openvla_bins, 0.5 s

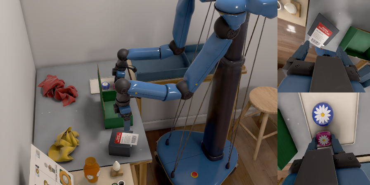R -136 -49 2281, -20 78 59, -19 -63 75, 49. L -74 143 1804, 0 77 64, -32 -61 73, 94. Base. Camera 1446, 0 -77 -64

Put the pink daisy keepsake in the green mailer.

128 82 80 128 128 128 108 124 108 122 143 143 193 146 128 128 128
